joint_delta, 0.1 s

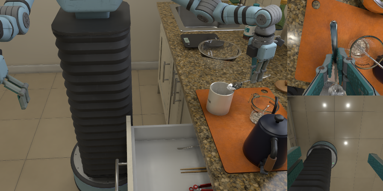R joints 70 0 45 0 -115 0, 553 -212 358, 0 0 -100, 0 -100 0, 120. L joints 38 57 55 39 -103 -105, 358 610 292, 0 9 -100, 96 26 3, 9. Torso joints 487. Camera 1135 143 829, -79 6 -61, 7 100 1

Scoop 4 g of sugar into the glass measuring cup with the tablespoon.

R500500500500500500500 L524502449488519539491
